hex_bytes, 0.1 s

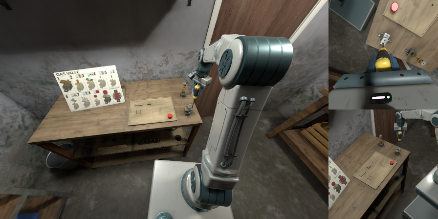R 211 466 543, 1 100 0, -62 0 79, 32. Camera 690, 0 77 64, 100 0 0

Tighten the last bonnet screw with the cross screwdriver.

8068078048037FBA4FC9B
